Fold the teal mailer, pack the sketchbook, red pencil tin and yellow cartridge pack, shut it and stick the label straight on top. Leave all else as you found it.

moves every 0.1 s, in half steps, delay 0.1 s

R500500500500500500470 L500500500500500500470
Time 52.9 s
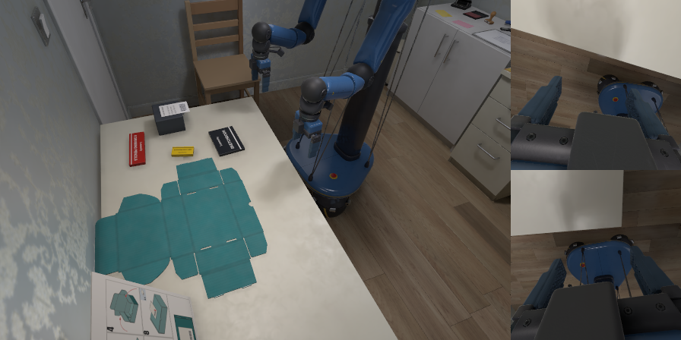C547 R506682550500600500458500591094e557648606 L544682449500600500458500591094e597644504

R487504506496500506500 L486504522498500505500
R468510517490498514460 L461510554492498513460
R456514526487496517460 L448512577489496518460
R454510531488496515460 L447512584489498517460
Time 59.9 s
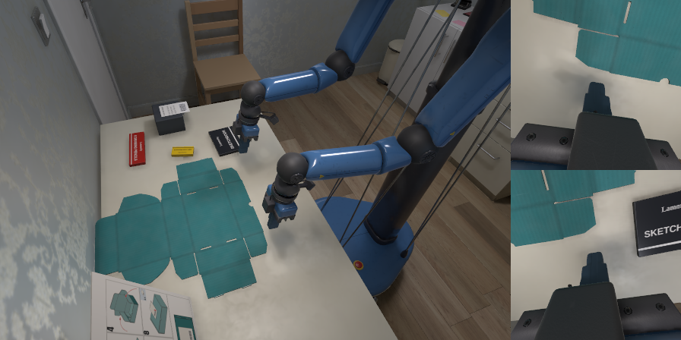C547 R489685443485599495465499594000e570622484 L512687367485599494467500594000e600623389

B515548492
B514543493
B512539494
B510534495
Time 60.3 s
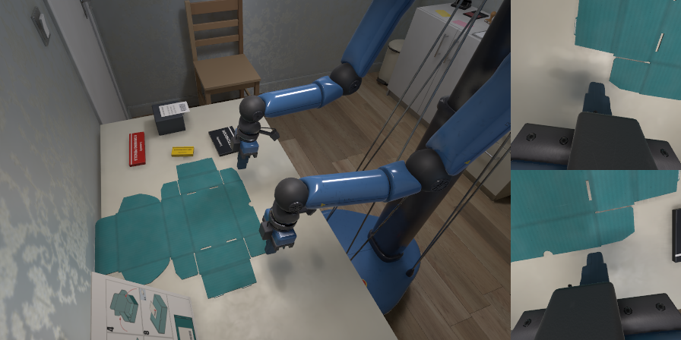C547 R489685424485599496468499595000e570622463 L510687348484599495469500595000e598623367

B508528496
B507522496
B505517497
B503511498
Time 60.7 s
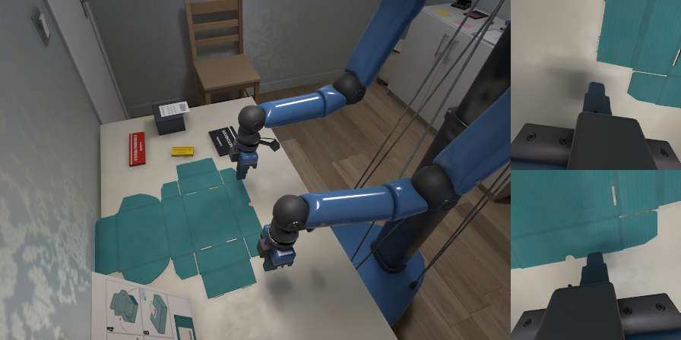C547 R488685413485599496469499595000e570622448 L508687337484599495470500595000e596623352

hold
hold
hold
hold
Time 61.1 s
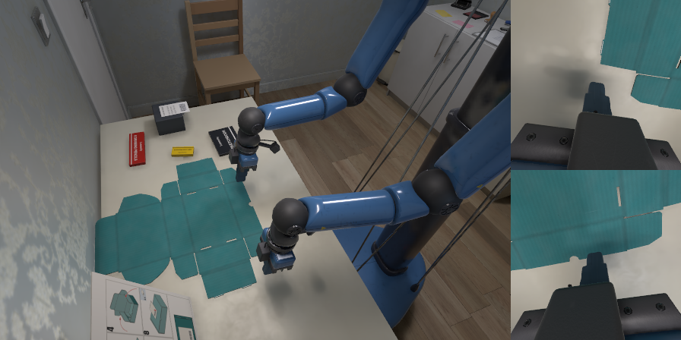C547 R488685413485599496469499595000e570622447 L508687336484599495470500595000e596623351

hold
hold
R491516510 L492512526501498497500
R480532522501498497500 L483524555
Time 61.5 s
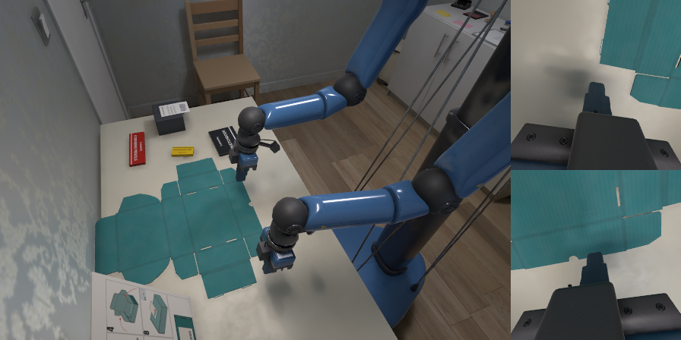C547 R488685413485599496469499595000e570622447 L508687337485599495470500595000e596623351

R476538527501498496500 L478528565501498497500
R478534527499498498500 L480526560501496497500
R487520517 L489514536
hold
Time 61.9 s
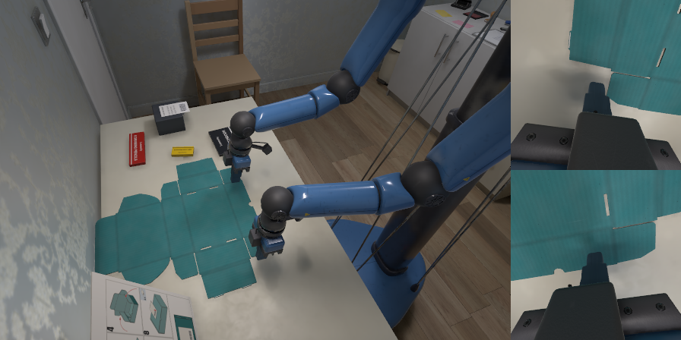C547 R483693419487599495468500595000e565620448 L504693350487599495468500595000e590621355

R503498497500500500500 L502498499
R503498497
hold
R499504503 L498504501
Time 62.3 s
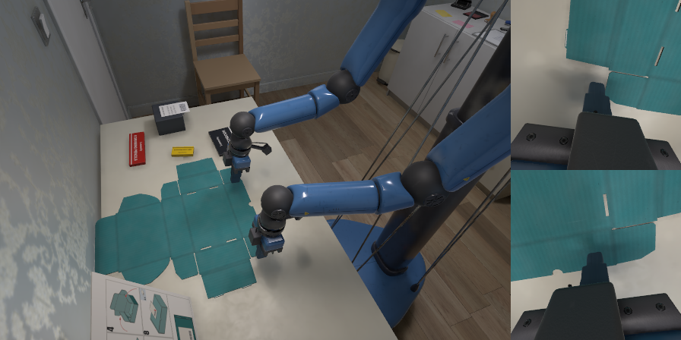C547 R483693418487599496468500595000e565620448 L504693350487599496468500595000e590621355

R497528503 L498528505
R497548503 L498548507
R499542503 L498546507
R500526500 L498530505
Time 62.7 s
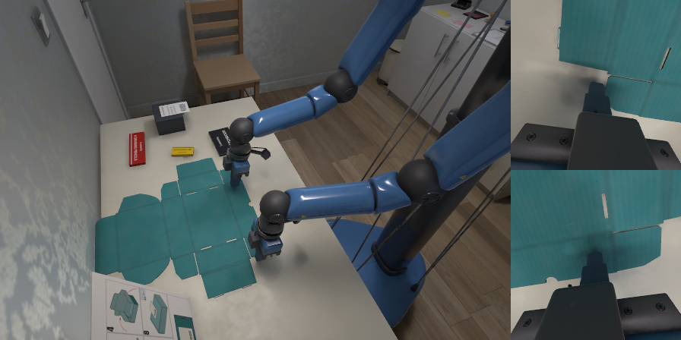C547 R483700419487599496468500595000e563620447 L503700351487599496468500595000e589620355

R502516499 L497512510
R502510499 L498502513
L499494509
L498484505
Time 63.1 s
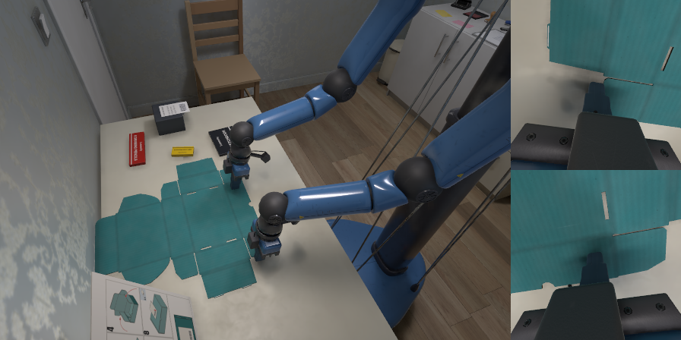C547 R483702419486599496468500595000e562619447 L503703353487599495468500595000e586619356

R502510499 L496478506
L494472508
L493462517
L488456527
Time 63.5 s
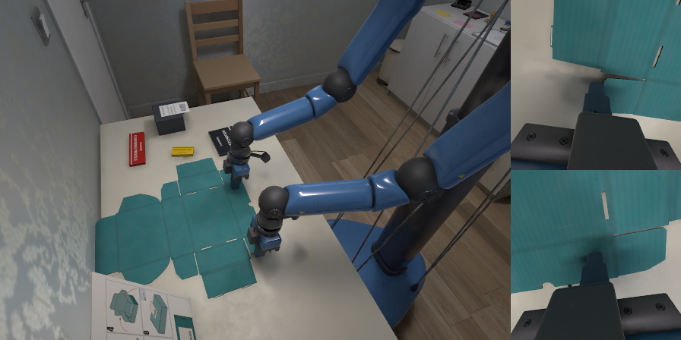C547 R483702419487599496468500595000e562619447 L503697354487599495468500595000e588620356

L482456546
L474462566
L471490580
L470522578
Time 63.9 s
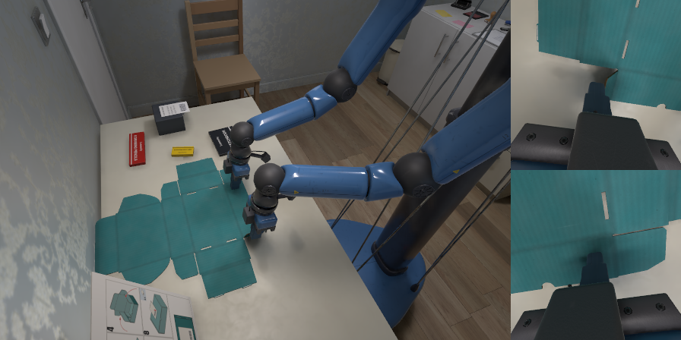C547 R483702419486599496468499595000e561619447 L499688365487599495468500595000e586619359

L476546559
L484560539
L492554520
L497534503500498500540
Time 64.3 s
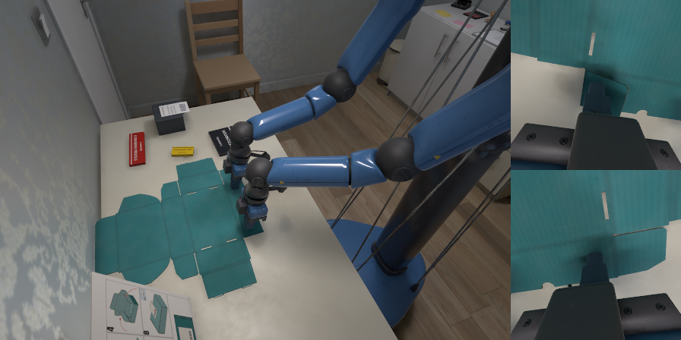C547 R483702419487599496468500595000e562619447 L495699377487599495468500595000e577613365

L504498486500500500540
L509462471502500499540
L510438469502500499540
L507426472500500500540
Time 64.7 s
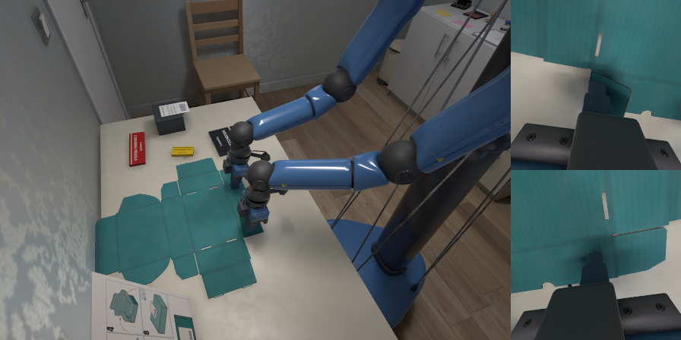C547 R483702419487599496468500595000e562619447 L496695373487599496467500594006e578614364

L504434486500500500537
L499452498
L496482506
R502506499 L496510506
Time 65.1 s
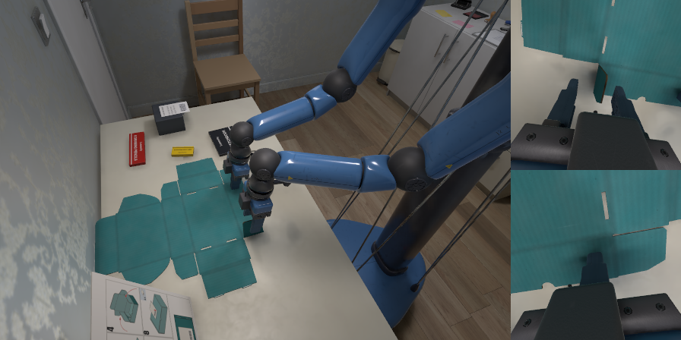C547 R483702419487599496468500595000e562619447 L497683371486599496467499595050e584618362

R502490499 L497534503
R502468499 L498548501500500500480
R500452500 L500550500
R503454501 L502544499
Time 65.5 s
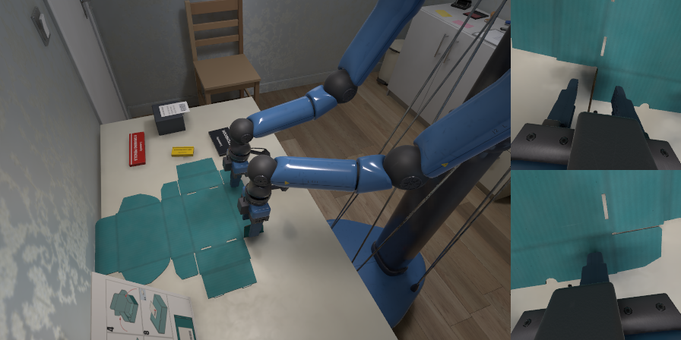C547 R482698419487599496468500595000e563620447 L496691371487599496467500595050e582617362

R503470501 L503526501
R500490500
hold
L500500500500500500470
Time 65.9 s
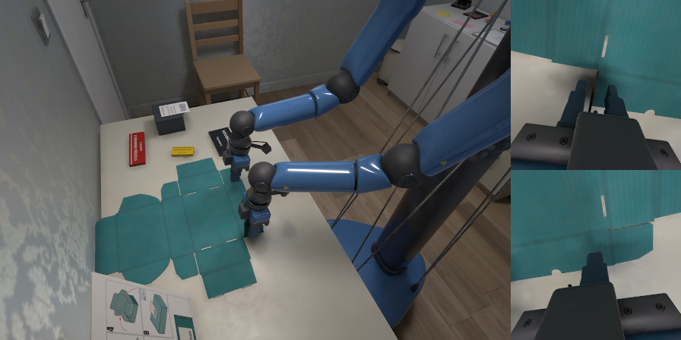C547 R483693419487599495468500595000e565620448 L497696372487599496467500595030e580616363

hold
hold
hold
hold
hold
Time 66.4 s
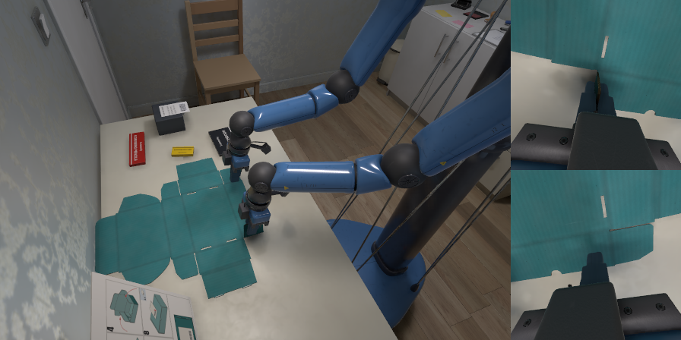C547 R483693419487599495468500595000e565620448 L496696372487599496467500595006e580616363

R498500505501500497500 L526500495
R495500510502502495500 L552500492500502500500
R493498511501502496500 L564500490500504500500
R495498510501502496500 L564500490
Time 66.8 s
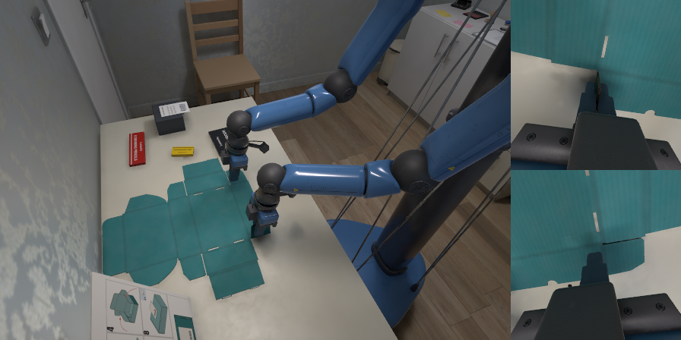C547 R482693420489599496468500595000e563620448 L503696370486599496468499595006e587619362

R496500512502502495500 L563500491499502498500
R492500513502504495500 L561500492499504498500
R491502511501504496500 L561500492
R493500511501502496500 L563502491500502500500
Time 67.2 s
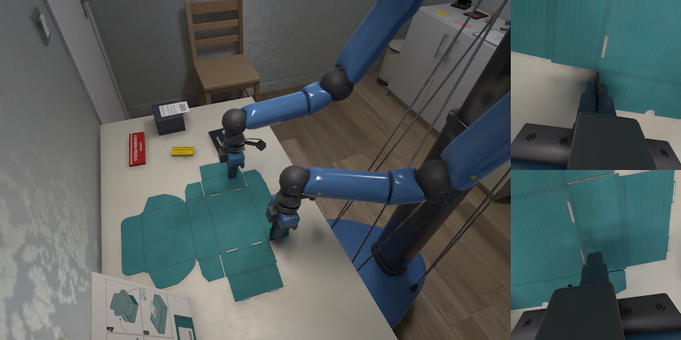C547 R480693423493600498471500596000e560618448 L517696368487599496471500596006e601625360

R495500510502502495500 L563500491500502500500
R495498510502502495500 L563500491500504500500
R494500513502502495500 L563500491
R492500513501504496500 L561500492500502500500
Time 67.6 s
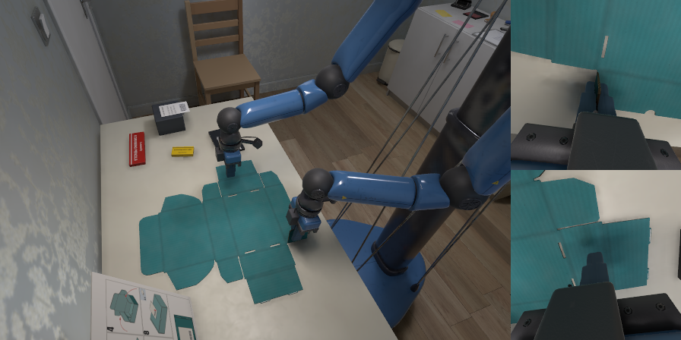C547 R479693425497600499472500596000e556616448 L531696366486599497473499596006e616628357

R493500511501504496500 L559500492500502500500
R495500510502502495500 L556500491500504500516
L536500494
hold
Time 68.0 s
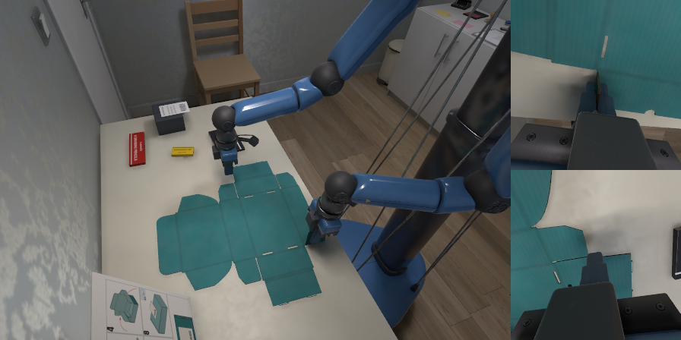C547 R478693428500600500474500597000e552614448 L544696364486599497475499597006e631628355

R500500500
R498500501
hold
L493500498
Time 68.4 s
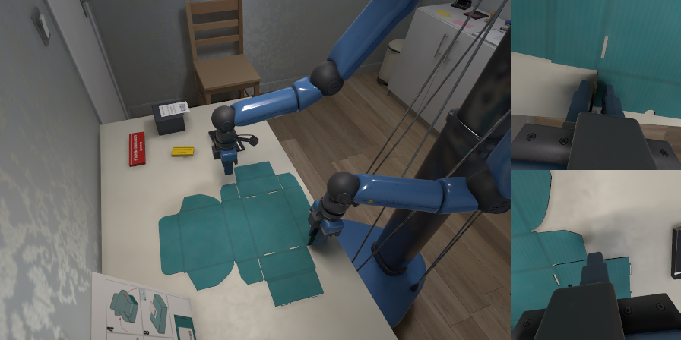C547 R477693428500600500474500597000e552614448 L544696364486599497475499597022e631628355

L462496488
L428490476499500498494
L418490459501500496500
L421494443502500493489
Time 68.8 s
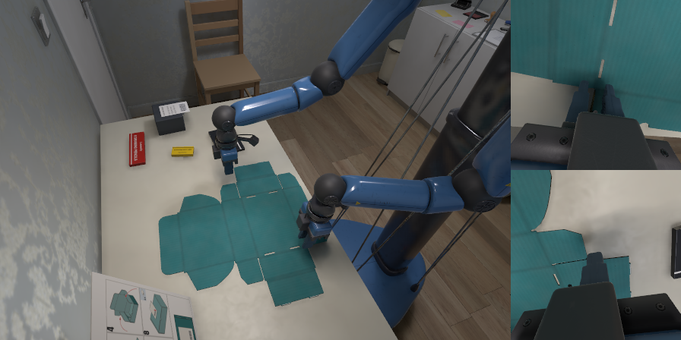C547 R478693428500600500474500597000e552614448 L533695361487599497475500597021e623628356

L429496436501500491500
L434496432501498491496
L435496429502498493500
L435496429502500493495
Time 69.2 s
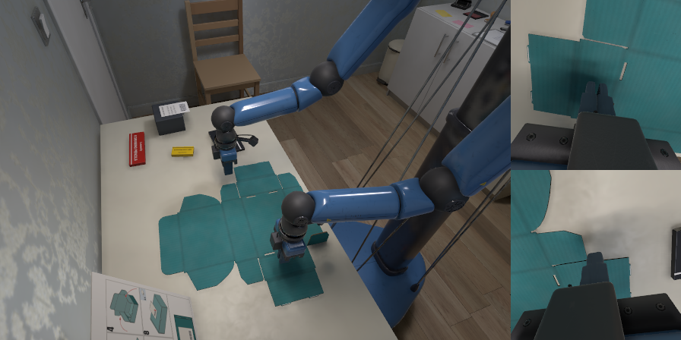C547 R477693428500600500474500597000e552614448 L517694346494600499474500597005e603625354

L436496431501500491500
L440496436501500491500
L461496461
hold
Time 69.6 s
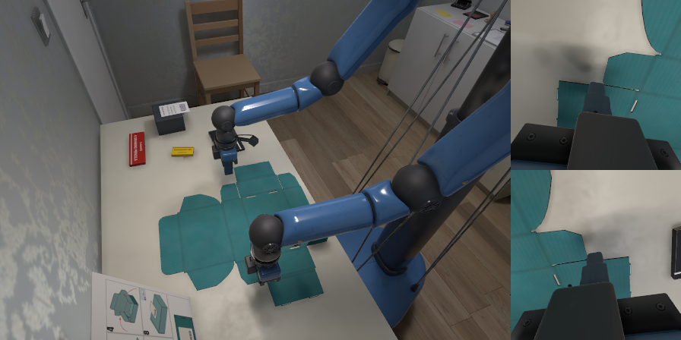C547 R477693428500600500474500597000e552614448 L504694332500600500474500597000e582616347

L503498501
hold
hold
hold
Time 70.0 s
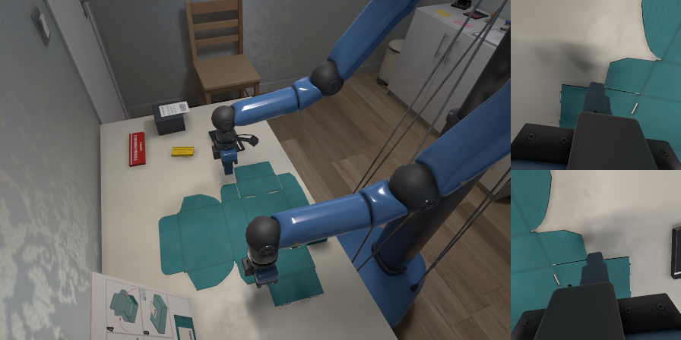C547 R478693428500600500474500597000e552614448 L504693331500600500474500597000e579615346

hold
L498502501
L500502500
hold
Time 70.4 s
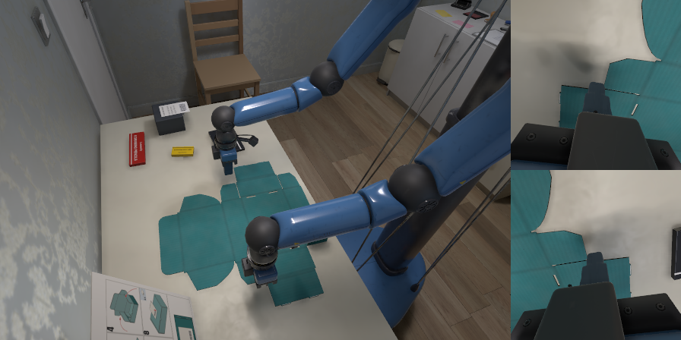C547 R477694428500600500474500597000e552614448 L503694331500600500474500597000e579615347

hold
R497528499 L496528501
R494554496 L490554501
R495550493 L491548503
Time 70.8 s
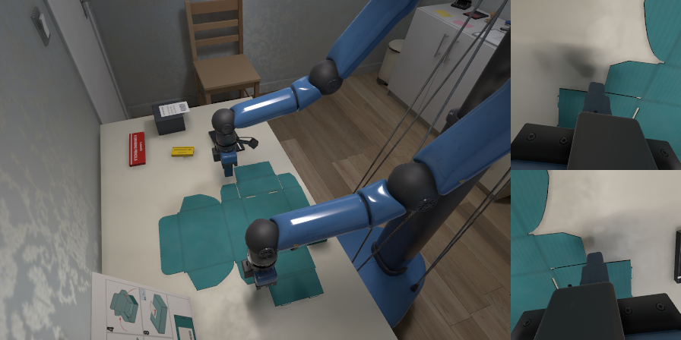C547 R477698428500600500474500597000e550613447 L503698332500600500474500597000e578614346

R498530494 L493530505
R502512493 L497514510
R505502490 L498504513
L498498513
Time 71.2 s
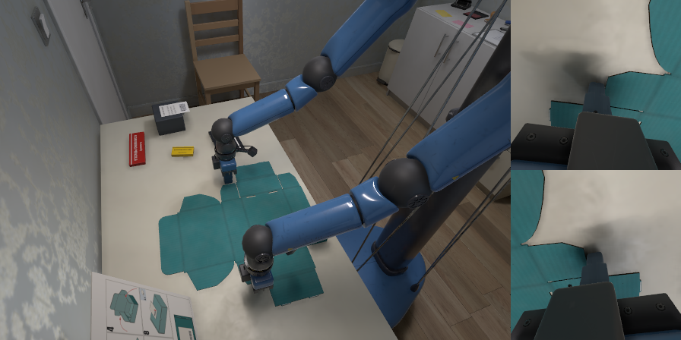C547 R477703426500600500474500597000e545609445 L502703332500600500474500597000e573610346

L498488507
L496478508
L497470510
R503500497 L498460518
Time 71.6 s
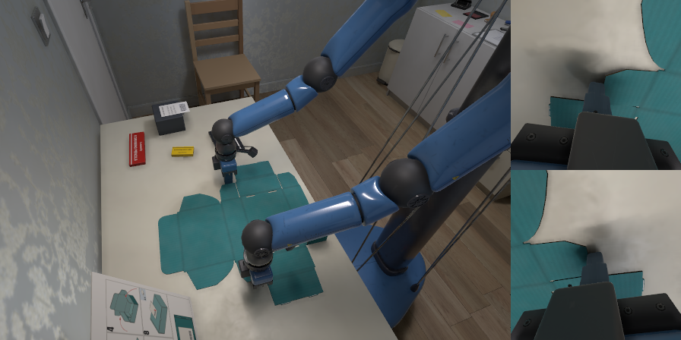C547 R477704426500600501474499597000e546609445 L501700334500600499474501597000e574611347

L495454529
L487456549
L481464568
L478492584
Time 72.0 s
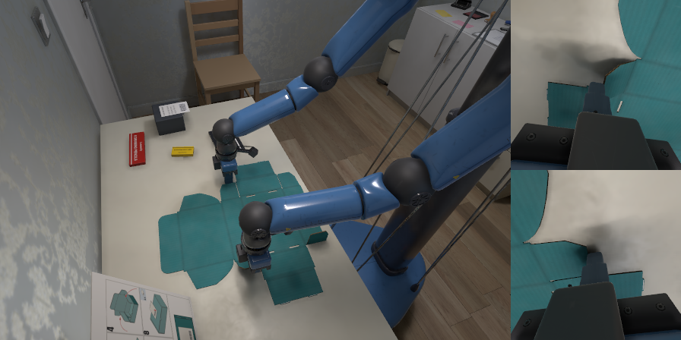C547 R477703426500600501474499597000e546609445 L499690340500600499474501597000e577613349

L480522581
L483544561
L488560540
L496554520
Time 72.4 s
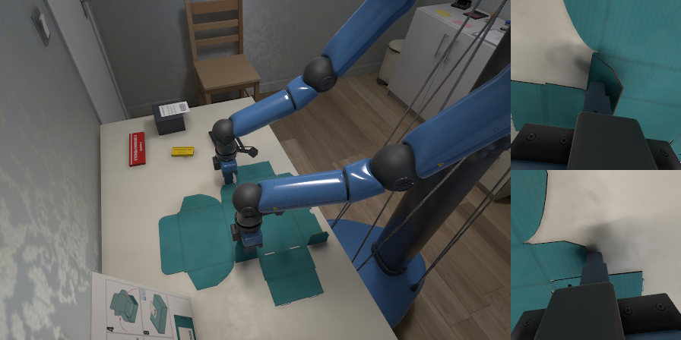C547 R477704426500600500474500597000e546609445 L495697356500600500474501597000e571610356

L500538506
R499502498 L500520500
R500500500 L502504499500500500510
L500502500500500500505
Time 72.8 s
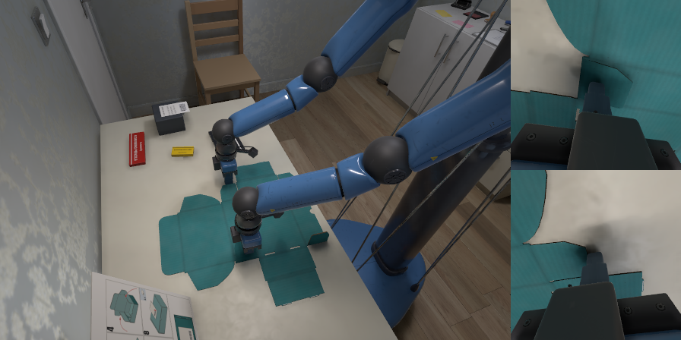C547 R477703425500600500474500597000e546609445 L495701358500600500474500597000e566605357

hold
hold
R501500497
hold
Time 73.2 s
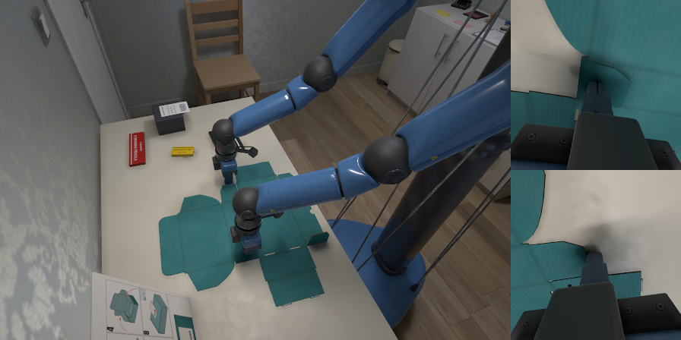C547 R477704426500600500474500597000e546609445 L495701358500600500474500597000e566605357

L502502499
R501500497 L504508501
R502502495 L504514501
hold
R501500496 L506512500
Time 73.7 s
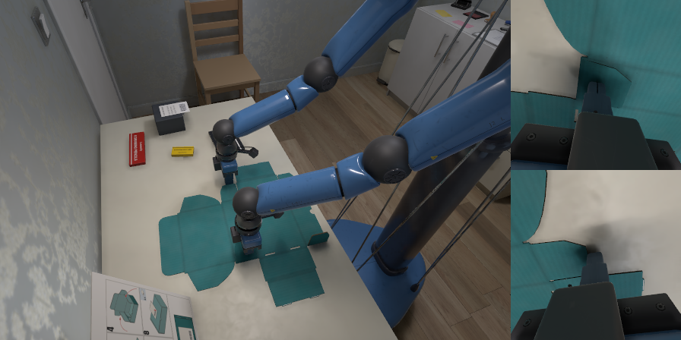C547 R478704425500600500474500597000e546609445 L495702358500600500474500597000e565605357

R501492496
R501484496
R502476493
R502470489
